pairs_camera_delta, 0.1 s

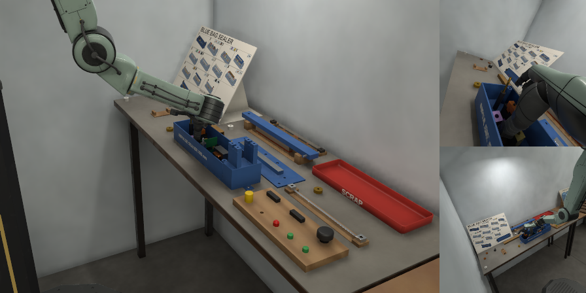R -63 -64 1562, -16 59 79, 17 -77 61, 79, tips 20 -9 147, 19 125 148, 8 53 90, -13 48 80. Base. Camera 671, 2 -90 -43

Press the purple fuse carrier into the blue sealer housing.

position x=-1 y=-2 z=-1 rotation rx=+0.4 ry=+0.0 rz=-0.1 grip=-1 thumb thumb_x=-2 thumb_y=+1 thumb_z=+0 index index_x=+0 index_y=+0 index_z=+0 middle middle_x=+0 middle_y=+0 middle_z=+0 ring ring_x=+0 ring_y=+0 ring_z=+0 | base forward=+0 left=+0 turn_left=+0.0
